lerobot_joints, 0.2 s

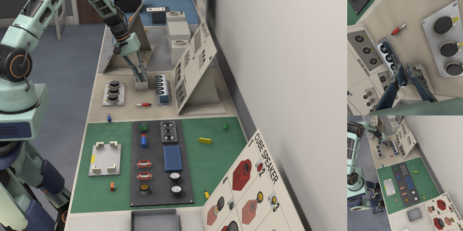R joints -51 45 8 91 -38 38 5, 436 456 81, 36 0 -93, -92 17 -35, 16. Torso joints 369. Base. Camera 466 -1456 894, 5 88 -47, 100 -6 -2
{"j1.pos": -50.7, "j2.pos": 45.2, "j3.pos": 7.7, "j4.pos": 90.6, "j5.pos": -38.4, "j6.pos": 38.2, "j7.pos": 4.6, "grip.pos": 12, "t1.pos": 369.1, "forward.pos": 0.0, "left.pos": 0.0, "turn_left.pos": 0.0}

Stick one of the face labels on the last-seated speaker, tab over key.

{"j1.pos": -53.5, "j2.pos": 44.0, "j3.pos": 6.0, "j4.pos": 95.2, "j5.pos": -48.4, "j6.pos": 36.1, "j7.pos": -4.5, "grip.pos": 12, "t1.pos": 369.1, "forward.pos": 0.0, "left.pos": -0.3, "turn_left.pos": 0.0}
